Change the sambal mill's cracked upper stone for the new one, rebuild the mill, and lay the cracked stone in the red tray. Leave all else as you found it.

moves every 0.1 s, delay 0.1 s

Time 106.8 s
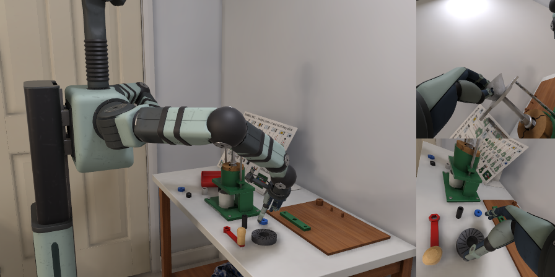C514 R543632536466593513540502592081t512489603i520589604m505590605r492534555e507547465 L511580598577562485439579512000t513463603i519454605m505455605r491463547e426555667

R500518499504490506500 L486468524499498500500
R499513500502493504500 L479489539499497500500
R499506501501496502500 L475501547499498499500
L474504548499498499500
L474504548499498500500
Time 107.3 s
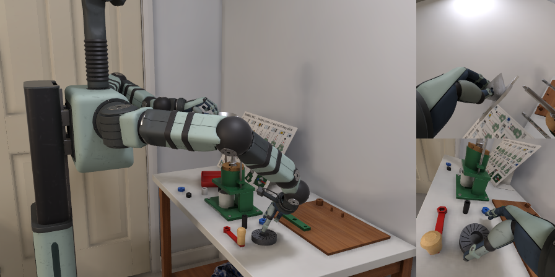C514 R544639536456589512526500597081t512489603i520589604m505590605r492534555e512554473 L503570615578561487439579509000t513463603i519454605m505455605r491463547e402546671

L475504546500498500500t507461469
L475505547500497500500
L475505547499497500500
L475506547499497500500
L475508546e466518481
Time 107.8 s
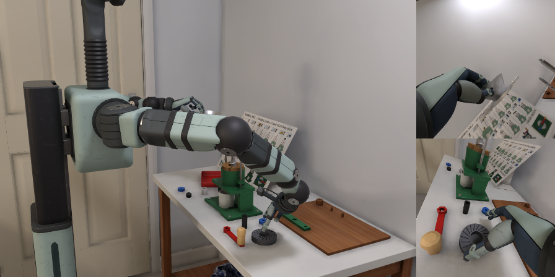C514 R544639536456589512526500597081t512489603i520589604m505590605r492534555e512555473 L490573640578561490439579505000t513463603i519454605m505455605r491463547e371560666

L474513543500498499500
L474520539499497499500
L475529532499496499500
L476538525500496500500
L479544516500497500500
